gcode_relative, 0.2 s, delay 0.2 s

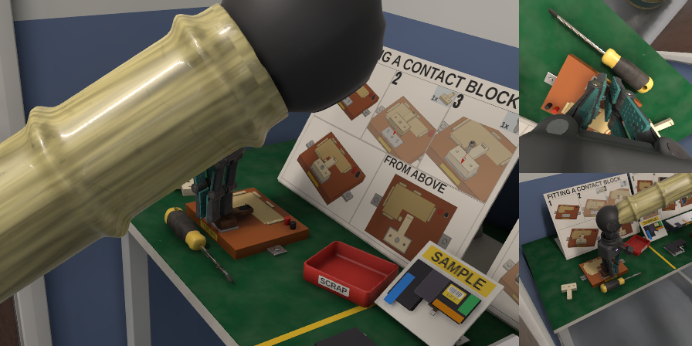R 716 -141 55, 1 -1 -100, 0 100 -1, 9. Base. Camera 48 -749 529, 72 56 -42, 63 -78 4

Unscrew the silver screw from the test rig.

G91 G1 X1.2 Y-1.8 Z0.2 A-0.3 B0.2 C8.8 S24.3
